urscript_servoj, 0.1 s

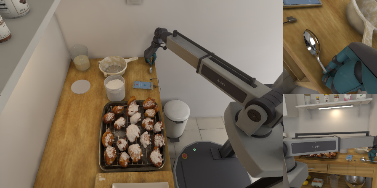R joints 61 86 257 22 -82 -79, 462 -610 16, -24 -7 -97, 93 27 -25, 0, tips 16 43 120, 23 58 122, 6 54 122, -8 28 65, -17 31 57. Torso joints 683. Camera 601 432 897, -4 -65 -76, -100 5 1
servoj([1.0564, 1.5089, 0.257, 0.3880, -1.4235, -1.3784])
rq_move(255)
set_thumb([0.016, 0.043, 0.120])
set_index([0.023, 0.058, 0.122])
set_middle([0.006, 0.054, 0.122])
set_ring([-0.008, 0.028, 0.065])
set_little([-0.017, 0.031, 0.057])
set_torso([0.683])

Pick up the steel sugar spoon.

servoj([1.0579, 1.5063, 0.256, 0.3851, -1.4223, -1.3810])
set_thumb([0.015, 0.057, 0.113])
set_index([0.022, 0.052, 0.120])
set_middle([0.005, 0.044, 0.117])
set_ring([-0.008, 0.029, 0.062])
set_little([-0.016, 0.031, 0.057])
